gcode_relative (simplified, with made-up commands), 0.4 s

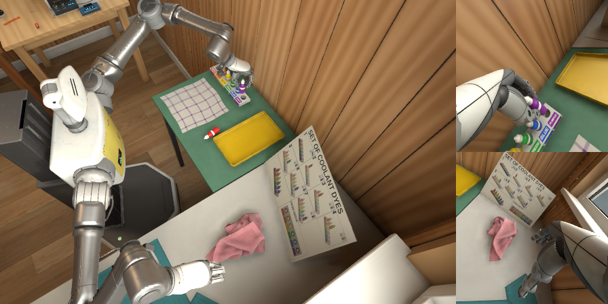R 377 -560 233, 0 0 -100, 100 0 0, 104, tips 9 -10 133, 25 112 135, 7 113 135, -11 113 131. L 701 196 130, 0 0 -100, -100 9 0, 18, tips 16 -34 134, 26 -69 135, 7 -68 135, -11 -46 60. Base. Camera 444 -666 1154, 10 46 -88, 98 -22 0

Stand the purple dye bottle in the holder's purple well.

T1 G91 G1 X-0.1 Y-0.3 Z-0.1
T2 G91 G1 X10.1 Y7.0 Z-33.5 A0.2 B0.0 C0.1 S3.8
